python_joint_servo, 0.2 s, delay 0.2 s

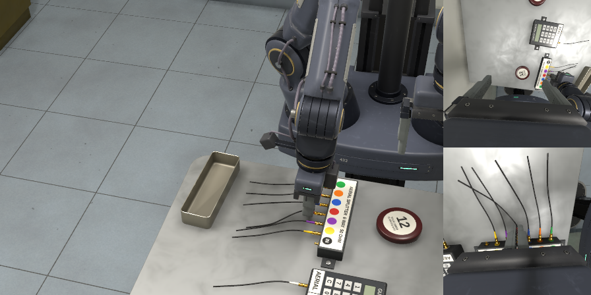R joints -59 42 -56 111 16 48 92, 407 -127 23, 0 -4 -100, -100 6 0, 3. L joints -34 30 -9 62 -14 97 25, 485 80 272, 0 0 -100, 0 -100 0, 110. Torso joints 423. Camera 1387 -39 1038, -73 -19 -66, -22 97 -4
right.servo_j([-1.036, 0.737, -0.983, 1.939, 0.286, 0.837, 1.606])
right.gripper.move(0.003)
left.servo_j([-0.588, 0.532, -0.154, 1.083, -0.239, 1.685, 0.440])
left.gripper.move(0.110)
torso.move(0.423)

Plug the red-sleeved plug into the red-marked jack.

right.servo_j([-1.054, 0.752, -0.970, 1.926, 0.299, 0.844, 1.630])
right.gripper.move(0.000)
left.servo_j([-0.587, 0.531, -0.154, 1.084, -0.238, 1.685, 0.439])
